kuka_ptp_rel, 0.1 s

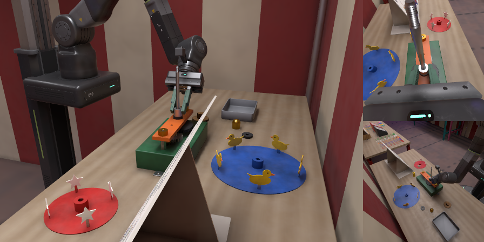R joints -3 57 98 -74 50 -33, 585 -158 123, 12 -74 -67, -99 -15 0, 23. Torso joints 498. Base. Camera 959 -911 426, -40 83 -38, 90 43 -1

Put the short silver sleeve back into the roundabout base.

GRIP(45.5)
